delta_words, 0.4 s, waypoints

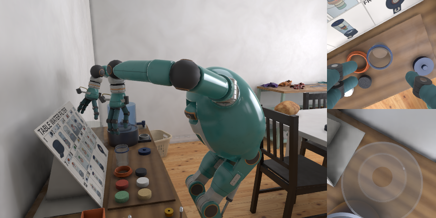R -399 276 1050, -24 94 -23, -69 0 72, 126, tips 0 -94 133, 12 93 135, -12 93 134. L -180 267 815, 0 100 0, 32 0 95, 65, tips 0 42 146, 12 -41 147, -12 -40 146. Base. Camera 438, 0 23 97, 100 2 0

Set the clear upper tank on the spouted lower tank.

R right 1 down 20 near 1 tipleft 1t500500500i500500500m500500500 L right 14 down 64 near 72 cw 12 open 1t500500500i500500500m500500500 B500500500
